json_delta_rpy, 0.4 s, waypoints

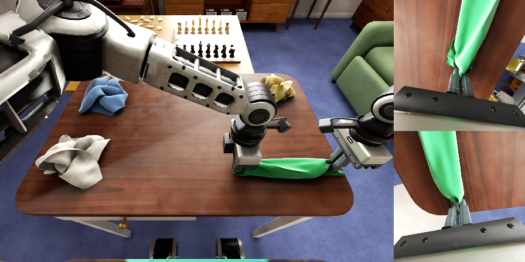R 318 -363 820, -11 0 -99, 99 0 -11, 5. L 316 -106 820, -11 0 -99, -99 0 11, 4. Base. Head 0 54. Camera 113 0 1259, 58 0 -81, 0 -100 0

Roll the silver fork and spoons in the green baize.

{"right": {"position": {"x": 0.0, "y": 0.0, "z": 1.0}, "grip": 0.24}, "left": {"position": {"x": 0.0, "y": 0.0, "z": 2.0}, "grip": 0.24}, "base": {"forward": -0.1, "left": 0.0, "turn_left": 0.0}, "head": {"pan": 0.0, "tilt": -0.2}}
